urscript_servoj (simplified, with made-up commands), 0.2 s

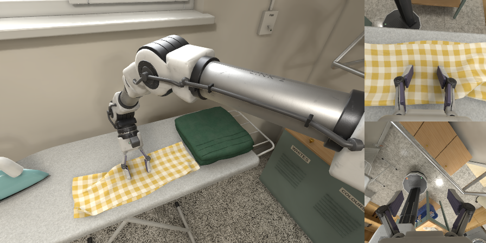R joints 154 0 88 0 -66 0, 562 -251 1329, 0 0 -100, 0 -100 0, 96. L joints 94 70 53 -17 -73 -12, 201 708 897, -40 -42 -81, -72 69 0, 57. Torso joints 810. Camera -124 452 1461, 72 24 -64, 35 -94 4
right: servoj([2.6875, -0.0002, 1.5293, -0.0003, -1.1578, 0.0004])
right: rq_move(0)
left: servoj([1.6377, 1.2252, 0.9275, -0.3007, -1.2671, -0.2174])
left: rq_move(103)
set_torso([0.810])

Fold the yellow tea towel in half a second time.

right: servoj([2.6854, -0.0068, 1.5195, 0.0044, -1.1664, 0.0014])
left: servoj([1.6064, 1.2149, 0.9216, -0.2653, -1.2506, -0.2261])
left: rq_move(129)
set_torso([0.809])
